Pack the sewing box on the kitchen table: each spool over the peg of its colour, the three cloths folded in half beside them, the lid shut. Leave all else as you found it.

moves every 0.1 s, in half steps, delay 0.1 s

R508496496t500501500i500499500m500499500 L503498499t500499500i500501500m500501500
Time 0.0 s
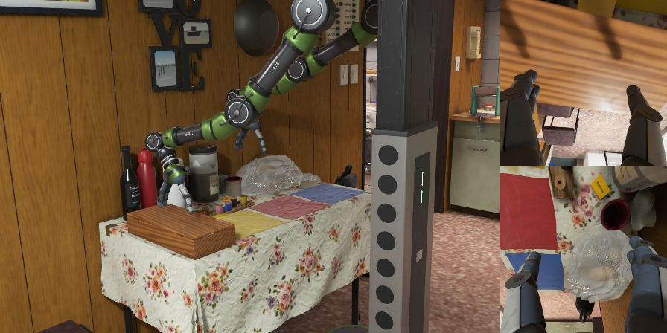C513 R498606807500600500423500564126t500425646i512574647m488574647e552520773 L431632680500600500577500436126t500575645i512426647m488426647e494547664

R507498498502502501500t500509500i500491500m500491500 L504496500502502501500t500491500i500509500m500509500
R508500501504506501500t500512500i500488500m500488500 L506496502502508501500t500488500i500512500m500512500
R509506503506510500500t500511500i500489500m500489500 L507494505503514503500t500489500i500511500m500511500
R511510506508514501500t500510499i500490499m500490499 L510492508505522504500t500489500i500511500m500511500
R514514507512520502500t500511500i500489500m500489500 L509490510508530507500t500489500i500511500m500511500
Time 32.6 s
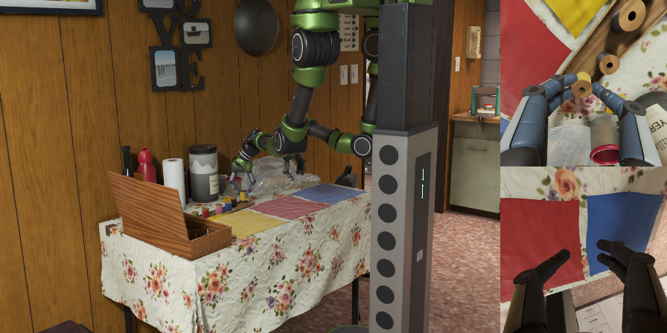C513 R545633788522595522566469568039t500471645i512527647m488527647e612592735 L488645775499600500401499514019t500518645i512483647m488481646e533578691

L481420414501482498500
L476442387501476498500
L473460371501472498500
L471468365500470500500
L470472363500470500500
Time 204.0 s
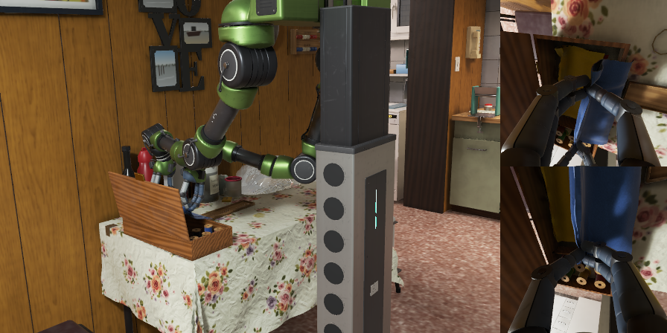C513 R442633679480596479567529569000t500494645i512505647m488505645e547600679 L410633710479595478566530568000t500512643i512500645m488499645e461576640

R484530479 L484528481497500503500
L490518486
R496508494499500502500
R499502497
hold
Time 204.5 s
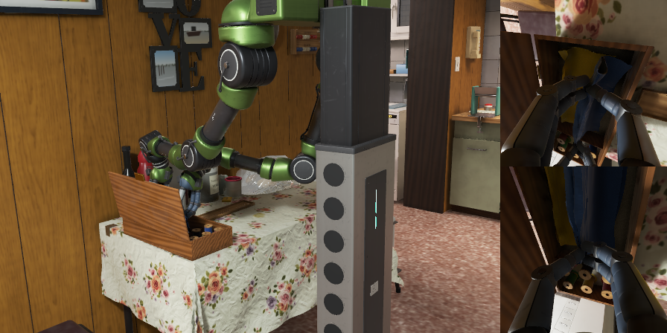C513 R439638676478595477566532568000t500494645i512505647m488505645e546599678 L407638707478595477566532568000t500512643i512500645m488499645e460577639

hold
hold
hold
R504498500 L502498501
L504498501
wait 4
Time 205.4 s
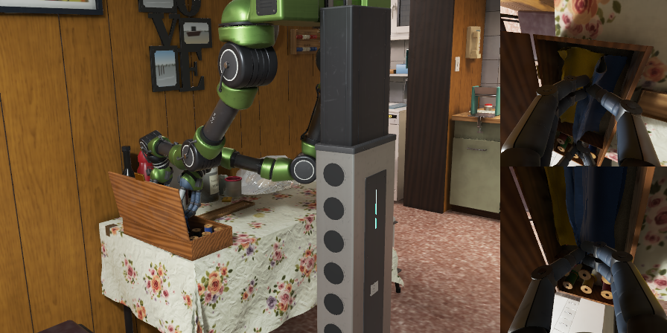C513 R439638676478595477566532568000t500494645i512505647m488505645e546599678 L407638707477595477566532568000t500512643i512500645m488499645e460577639

hold
R499502497499500502500 L500500496
R498506495 L498504495499500502500
R496508492 L495508492
R495510492497500501500 L495508492
R493510491 L493508491499500502500
R493510491 L493508491
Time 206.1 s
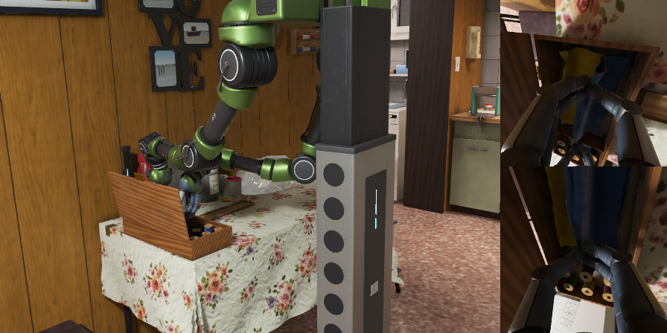C513 R438639675477594476566533568000t500494645i512505647m488505645e546599678 L406639706477594476566533568000t500512643i512500645m488499645e460577638

R493510489499500502500 L493510491499500502500
R493508489499500504500 L495510492497500501500
R493508491 L495508492
R495510492 L495508492499500504500
R495510492497500501500 L495508492
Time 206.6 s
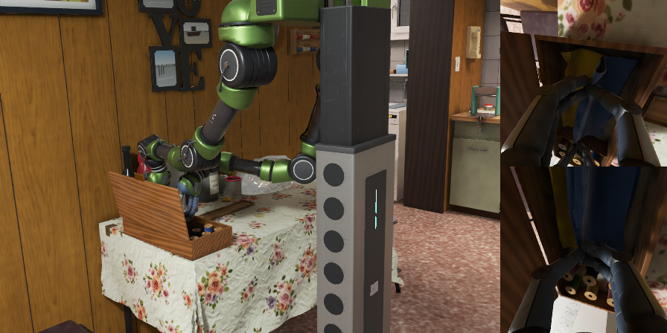C513 R436642674476594475565535567000t500494645i512505647m488505645e545599678 L405641704476594475565535567000t500512643i512500645m488499645e460577638

R495510492 L495510490
R495510492497500503500 L493508491497500501500
R493510491 L493510491497500501500
R495510492 L493508491
R495510492499500502500 L495510492499500502500
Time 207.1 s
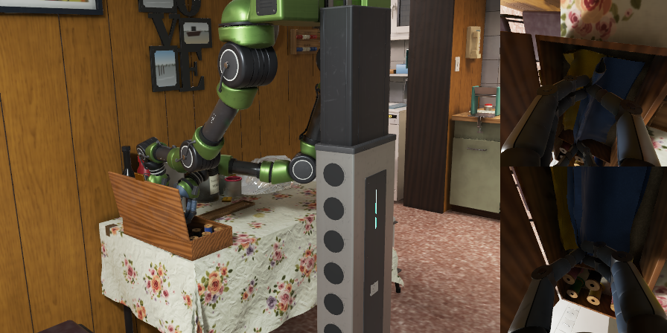C513 R435644672475593474565537567000t500494645i512505647m488505645e545599678 L403643703475593474565536567000t500512643i512500645m488499645e459577638

R495510492 L495510490
R493510489499500502500 L495510492499498502500
R493510489 L493508491
R493508489499500502500 L493508491499500502500
R495508492 L493508491499500502500
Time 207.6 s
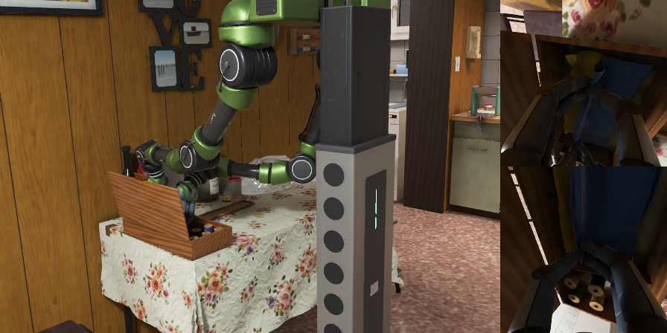C513 R433646671474593473565537567000t500494645i512505647m488505645e544599678 L402646701474593473564537567000t500512643i512500645m488499645e459577637

R495510492497500501500 L495510492
R495510492 L495510492497500501500
R495510492 L495510492
R495510492499500502500 L495508492
R495510492 L495508492499500502500
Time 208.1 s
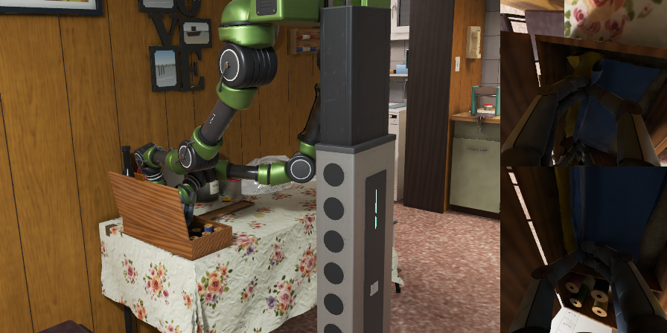C513 R432648669473592472564539566000t500494645i512505647m488505645e543598677 L400648700473592472564538566000t500512643i512500645m488499645e458577637

R493510491499500504500 L495510492
R493508491 L495510490499500502500
R495510492 L495510490499500502500
R495510492 L495510492
R495510492497500501500 L495510492499500502500
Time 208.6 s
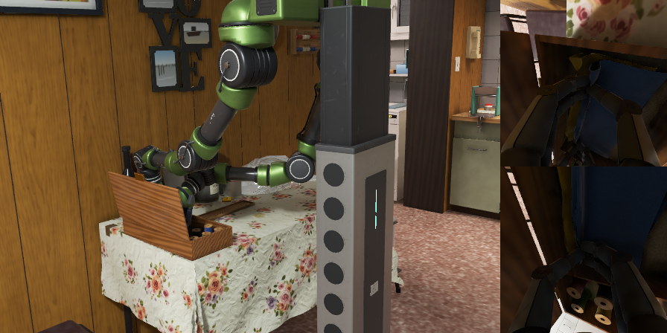C513 R430650668472592472564540566000t500494645i512505647m488505645e542598677 L399650698472592472564539566000t500512643i512500645m488499645e458577637

R495510492 L493508491
R495510492 L495508492499500502500
R496506492 L496506492
hold
hold
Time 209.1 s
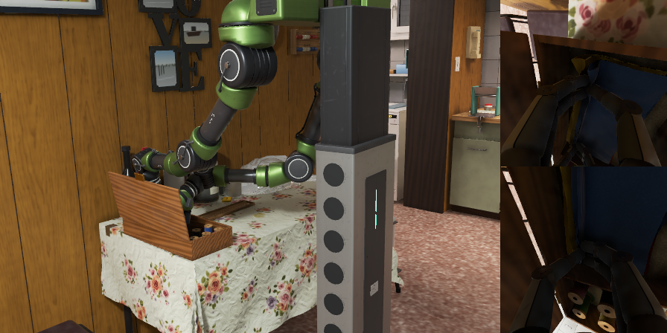C513 R429652666472591471564541565000t500494645i512505647m488505645e540598677 L397652697472592471563540566000t500512643i512500645m488499645e457577636

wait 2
Rt500518490i500485492m500488494 Lt500485493i500511494m500510495
Rt500506496i500496497m500498498 Lt500493497i500500498m500499498
Rt500492500i500508499m500509500 Lt500503501i500487501m500487501
Rt500487501i500513500m500513501 Lt500507502i500483502m500483502
Rt500486502i500514501m500514502 Lt500510503i500482502m500483503
Rt500491501i500509501m500508501 Lt500507502i500490501m500491502
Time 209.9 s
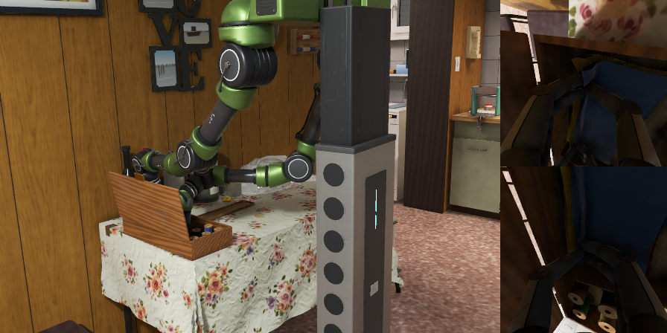C513 R429652666472591471564541565010t500486645i512512646m488513646e540598677 L397652697472592471563540566010t500515644i512488646m488487646e457577636

Rt500497500 Lt500502500i500496500
hold
Li500501500
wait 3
R504492501 L504488501
R506486502 L507476505498500499500
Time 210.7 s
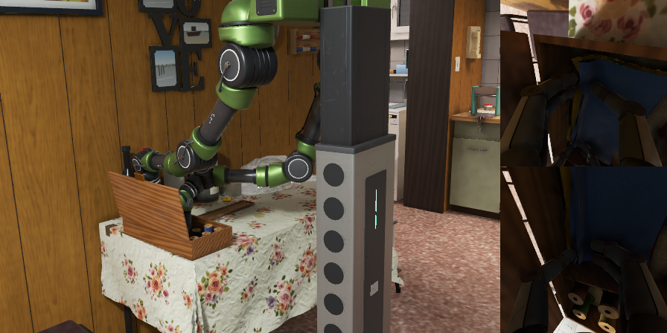C513 R429652666472591471564541565021t500480645i512519647m488518646e540598677 L397652697472592471563540566020t500519645i512482646m488481647e457577636

R507476505 L512458509
R511468506 L517442513
R512456509 L521424518
R515448512 L525410524503500499500
R518438515503500499500 L528392528506502500500
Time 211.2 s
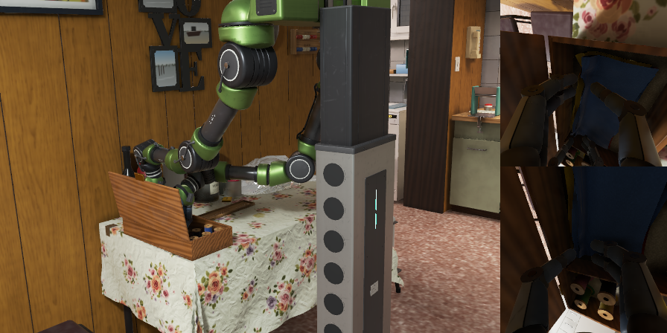C513 R431646668472591471564541565021t500480645i512519647m488518646e542598677 L400641700472592471564540566020t500519645i512482646m488481647e459578637

R519430518 L528376528512504502500
R520426520503500497500 L525368524519508511500
R522424521504500495500 L520366522527514519500
R521422518507500494500 L515368516531516524500
R519420518507500492500 L510366514534518528500
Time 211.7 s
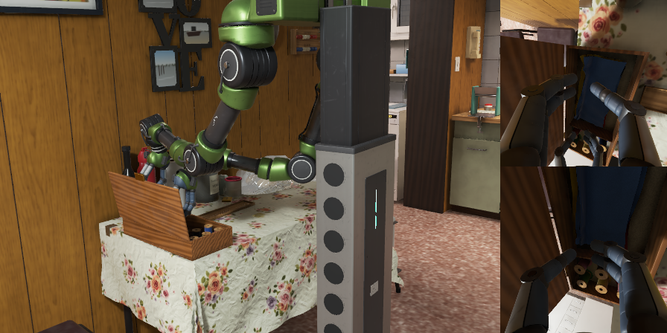C513 R434632672473592473564538566021t500480645i512519647m488518646e544599678 L404616705463592486565536567020t500519645i512482646m488481647e463581635

R515420516510500491500 L505366508534518530500
R512418515510500489500 L501362503533516531500
R510418514513500488500 L495360496531516531500
R507418511514500486500 L486364486528512528500
R500418506516500485500 L463390461521504523500
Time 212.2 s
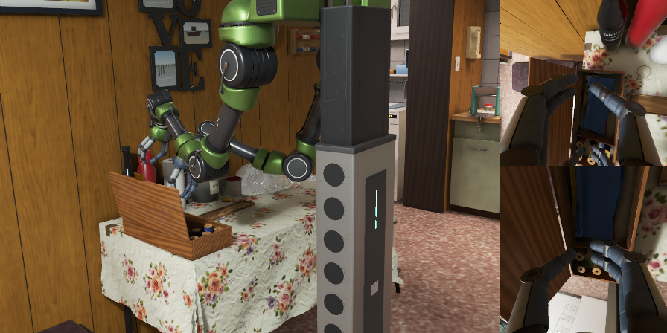C513 R436618675479596479567530568021t500480645i512519647m488518646e540598679 L404592707447584509565534567020t500519645i512482646m488481647e466584632

R493418502517500483500i500499500 L438420437513492516500
R488418498518500481500 L419454414507482509500
R485420494520500480500 L408474404502476505500
R482422491520500480500 L403488398501474503500
R479424488520500480500 L404492396499474502500
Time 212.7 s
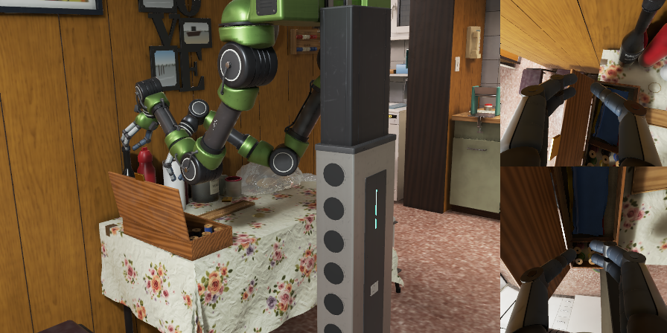C513 R434601675492599492569511571021t500480645i512518647m488518646e525591679 L388579692438578510556534575020t500519645i512482646m488481647e460585626

R474430484520500480500 L408494391500472500500
R467434479520500480500 L414496387500472500500
R457442471520500480500 L420500383500472500500
R451446467520500480500 L425500380499472502500
R446450461520500480500 L428502377499472502500
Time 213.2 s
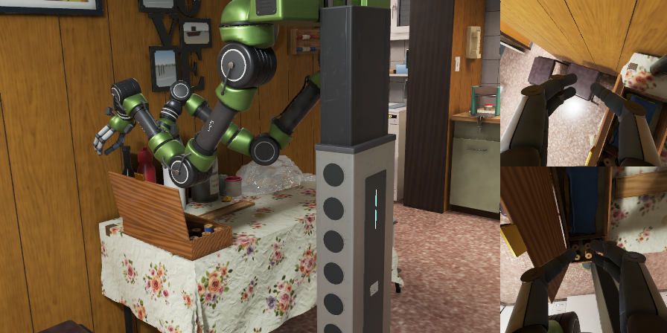C513 R427588671506600506569491572021t500480645i512518647m488518646e508579675 L371578669438578499541534585020t500519645i512482646m488481647e453584618

R445452458520500480500 L431502376499472502500
R444460456520500482500 L433504375500474500500
R442470455519500484500 L438506373500474500500
R439482452516500487500 L446510371500474500500
R440492450515500488500 L454514370499472502500
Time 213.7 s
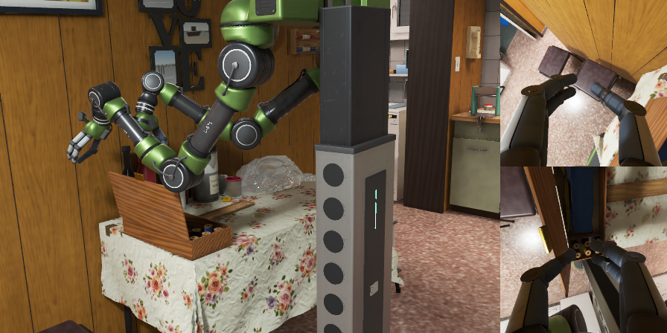C513 R416582663519596519567473569021t500480645i512518647m488518646e494563668 L357580644439578488525534591020t500519645i512482646m488481647e449585609

R445500454512500492500 L461516377497474501500
R450506456509500493500 L467514388497476501500
R460510464507500494500 L473512405499480502500
R468514471506500496500 L479510420500484500500
R478514479505500498500 L484508439500488500500
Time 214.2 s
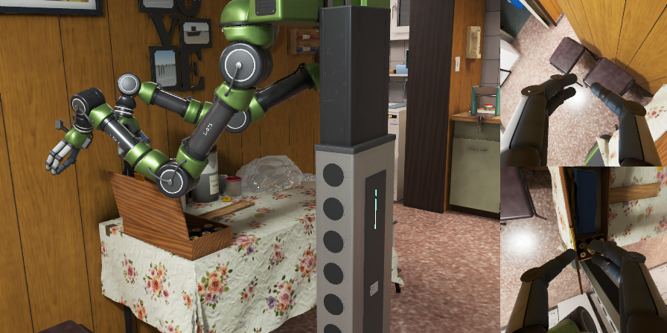C513 R406583655525593525565464567021t500480645i512518647m488518646e486549662 L350583622441578478511534593020t500519645i512482646m488481647e448586601

R485512484 L490504453500490500500
L493502472
R498502495500498500500 L499500485
hold
hold
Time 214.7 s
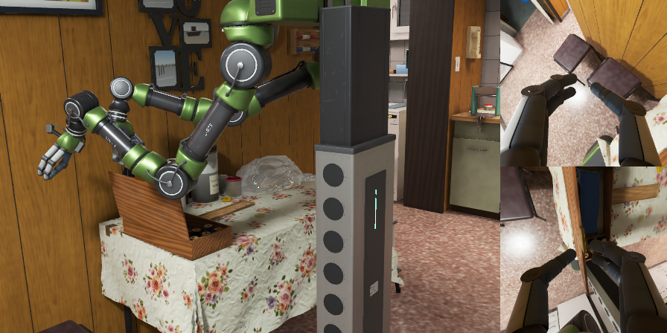C513 R403585652526593527564463567021t500480645i512518647m488518646e484545660 L348584616442578476507534594020t500519645i512482646m488481647e447586598

R504498501500500500500
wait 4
R506498502
L504496501
hold
hold
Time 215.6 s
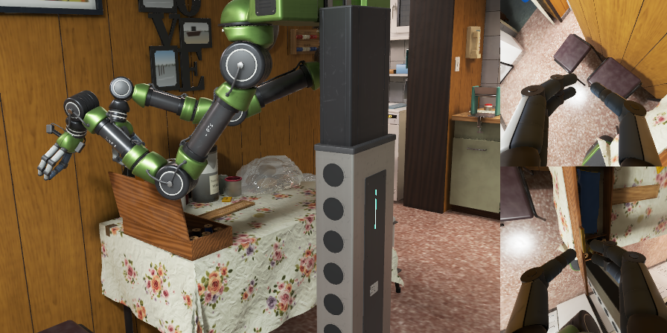C513 R403585653526593527564463567021t500480645i512518647m488518646e484545660 L349584616442578475507534594020t500519645i512482646m488481647e447586598

hold
R506504502
R509512505
R512524509
R513532511
R512536513 L504498501
R514540514
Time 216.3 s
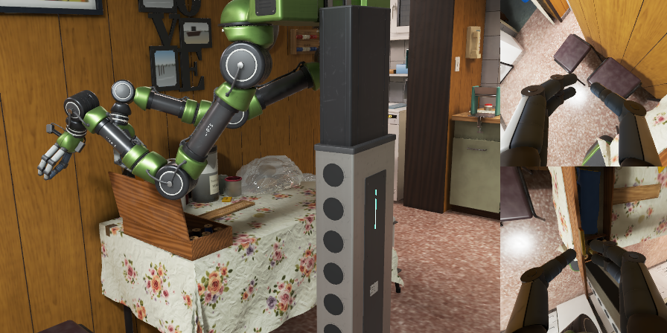C513 R404588654526593527564463567021t500480645i512518647m488518646e486549661 L349584616442578476507534594020t500519645i512482646m488481647e447586598

R513538511
R511532510
R510524508
R508518507
hold
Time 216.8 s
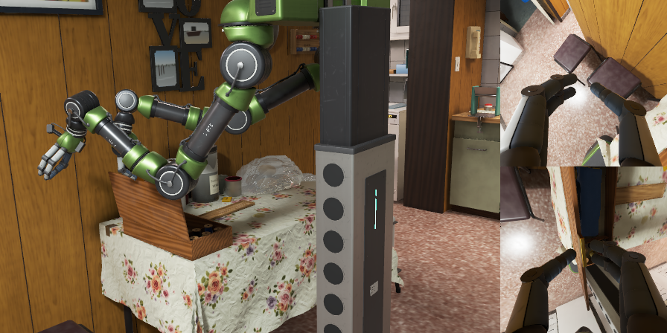C513 R406595656526593527564463567021t500480645i512518647m488518646e488553662 L349584616442578475507534594020t500519645i512482646m488481647e447586598

hold
hold
hold
Rt500504500i500496500m500497500
Rm500496500
Rt500504500i500496500m500496500
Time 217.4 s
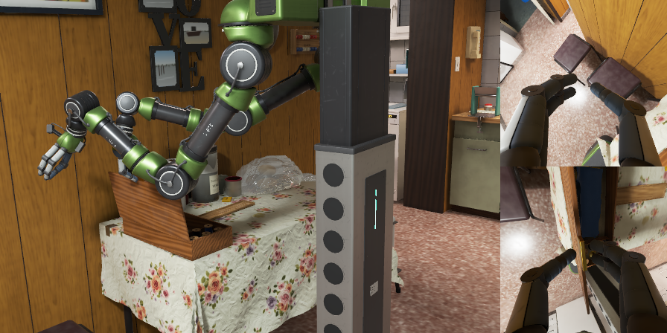C513 R406596657526593527564463567020t500481645i512517647m488518646e488554662 L349584616442578475507534594020t500519645i512482646m488481647e447586598

Rt500501500m500499500
R504498500t500504498i500496498m500497499
Rt500501500i500499500m500499500
Rt500504499i500497499m500497499
Rt500505499i500497499m500497499
Ri500496499m500497499
Rt500498501i500502501m500501501
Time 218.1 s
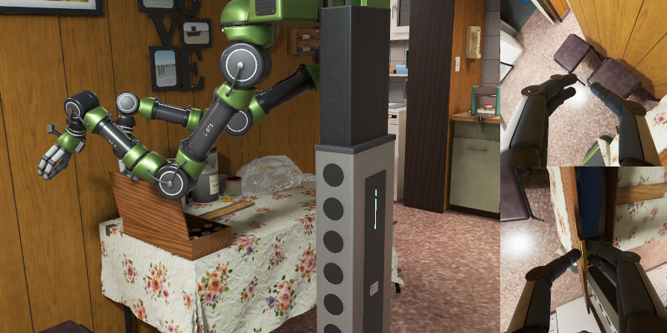C513 R406596656526593527564463567006t500488644i512511646m488512645e488554662 L349584616442578476507534594020t500519645i512482646m488481647e447586598

Ri500503501
Rt500496502i500503501
Rt500498501
hold
R507498505499500502500t500501500
R512498509497500503500
R516496514493502506500
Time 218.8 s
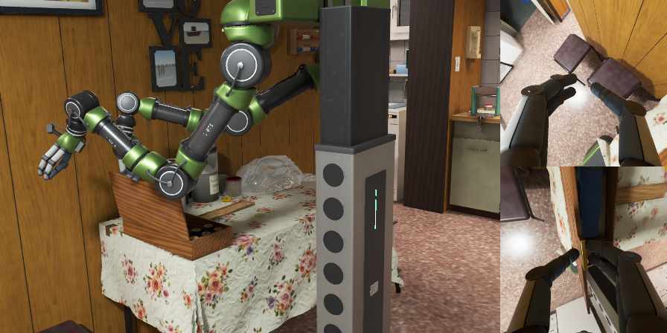C513 R407597657525593527565463567011t500485646i512513647m488513646e489555663 L349584616442578476507534594020t500519645i512482646m488481647e447586598

R521494518493502508500
R527494525490500511500
R532494529487500512500t500500499
R538496535484500515500
R541498539483500517500
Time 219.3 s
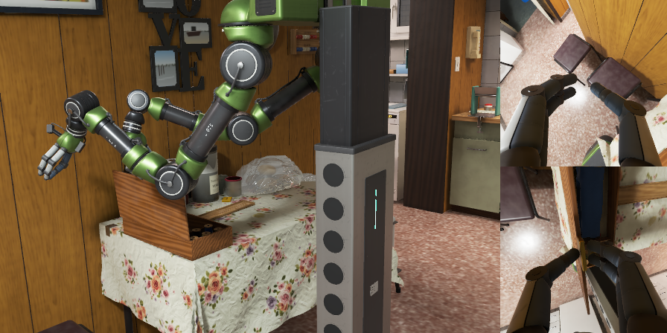C513 R410596661520596520567472569011t500485646i512513647m488513646e493562666 L349584616442578476507534594020t500519645i512482646m488481647e447586598

R545500540482500519500t500501500
R547500541480500518500t500501500
R547502541480500520500
R546506543480500520500
R544510542480500520500
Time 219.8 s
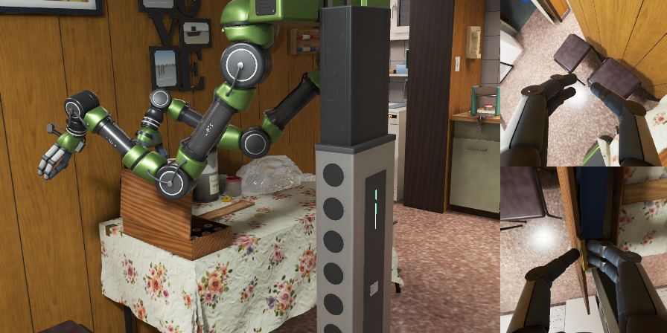C513 R419596669505600506570492571011t500486645i512513647m488513646e506577675 L349584616442578476507534594020t500519645i512482646m488481647e447586598

R544512542480500518500
R542514541480500518500
R543516539480500518500
R543520539480500520500
R542522537480500520500
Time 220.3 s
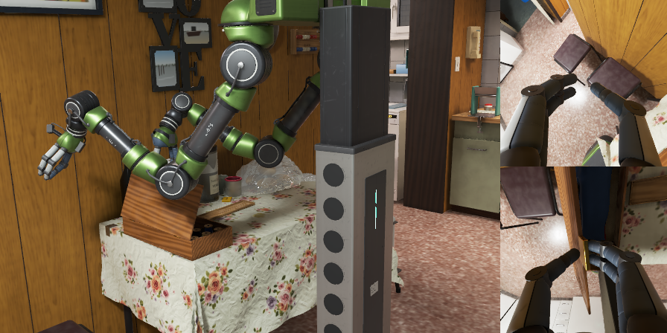C513 R426600677492599493569511571011t500486645i512513647m488513646e518586681 L349584616442578476507534594020t500519645i512482646m488481647e447586598

R541524539480500520500
R539526538480500520500
R538530535480500520500
R536532535480500520500
R537534533480500520500
